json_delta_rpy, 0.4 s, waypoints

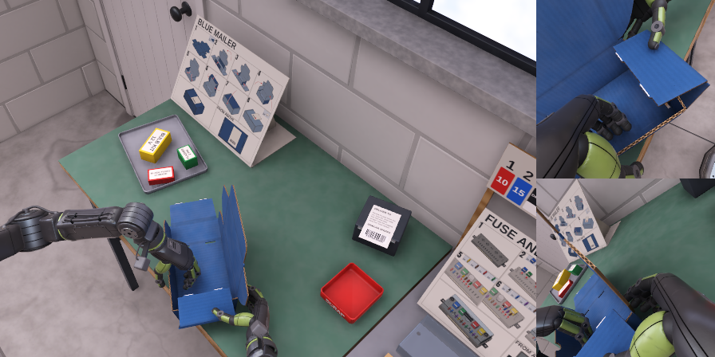R 527 -87 918, -21 94 -28, 97 17 -19, 71, tips 16 3 124, 21 90 125, 4 89 125, -12 90 121, -28 91 108. L 462 52 889, -30 0 -95, -79 56 25, 44, tips 15 -19 124, 21 -76 125, 4 -79 125, -13 -78 122, -28 -80 110. Base. Camera 236 -541 2012, 43 47 -77, 74 -67 0

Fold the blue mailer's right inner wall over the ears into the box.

{"right": {"position": {"x": 0.0, "y": 0.3, "z": -4.0}, "rotation": {"roll": -0.3, "pitch": -0.5, "yaw": -0.1}, "grip": 0.58, "thumb": {"thumb_x": -9.4, "thumb_y": 4.4, "thumb_z": -0.5}, "index": {"index_x": 0.0, "index_y": 0.2, "index_z": 0.0}, "middle": {"middle_x": 0.0, "middle_y": 0.2, "middle_z": 0.0}, "ring": {"ring_x": 0.0, "ring_y": 0.2, "ring_z": 0.0}, "little": {"little_x": -0.5, "little_y": 0.4, "little_z": -0.4}}, "left": {"position": {"x": -2.7, "y": -0.7, "z": 0.4}, "rotation": {"roll": 1.8, "pitch": -3.6, "yaw": 2.3}, "grip": 0.37, "thumb": {"thumb_x": 0.0, "thumb_y": -3.0, "thumb_z": 0.1}, "index": {"index_x": -0.5, "index_y": 4.8, "index_z": 0.0}, "middle": {"middle_x": 0.0, "middle_y": 6.4, "middle_z": 0.0}, "ring": {"ring_x": 0.0, "ring_y": 7.2, "ring_z": 0.1}, "little": {"little_x": 0.0, "little_y": 6.5, "little_z": 0.0}}, "base": {"forward": -0.1, "left": 0.1, "turn_left": 0.0}}
